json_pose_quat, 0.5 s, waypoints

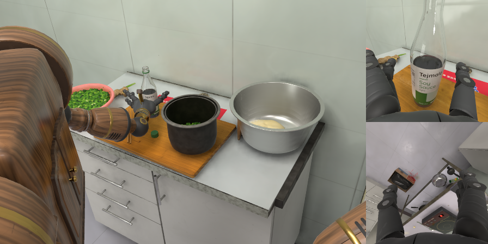R 699 -237 274, 0 0 -100, 0 100 0, 126, tips 0 -75 145, 23 74 147, 0 74 147, -23 74 147. L 358 842 128, 30 95 0, 95 -30 0, 126, tips 0 75 146, 23 -102 130, 0 -74 147, -23 -101 131. Camera 287 -490 915, 12 80 -58, 97 -21 -8
{"right": {"position": [0.699, -0.237, 0.274], "rotation": [0.000, 0.000, -1.000, 0.000], "gripper": 0.126, "thumb": [0.000, -0.075, 0.145], "index": [0.023, 0.074, 0.147], "middle": [0.000, 0.074, 0.147], "ring": [-0.023, 0.074, 0.147]}, "left": {"position": [0.358, 0.842, 0.128], "rotation": [0.416, -0.570, -0.419, -0.572], "gripper": 0.126, "thumb": [0.000, 0.075, 0.146], "index": [0.023, -0.102, 0.130], "middle": [0.000, -0.074, 0.147], "ring": [-0.023, -0.101, 0.131]}}

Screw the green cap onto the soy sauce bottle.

{"right": {"position": [0.699, -0.237, 0.275]}, "left": {"position": [0.341, 0.786, 0.136], "rotation": [0.411, -0.568, -0.434, -0.566], "gripper": 0.122, "thumb": [0.000, 0.071, 0.146], "index": [0.023, -0.102, 0.129], "middle": [0.000, -0.068, 0.147], "ring": [-0.023, -0.103, 0.129]}}
